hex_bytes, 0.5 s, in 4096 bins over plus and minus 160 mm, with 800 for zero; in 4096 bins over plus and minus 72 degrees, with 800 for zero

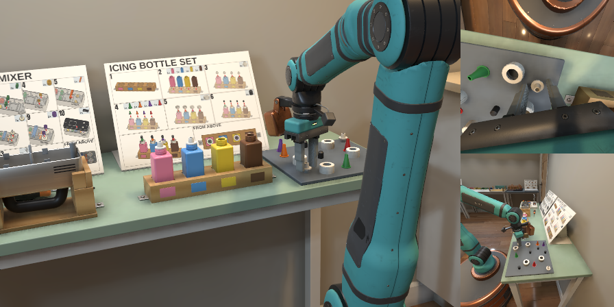R 170 474 1357, 0 100 0, -73 0 -68, 36. Camera 506, -1 31 95, 100 4 0

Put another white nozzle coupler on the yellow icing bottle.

80080A7BE800800800FF7
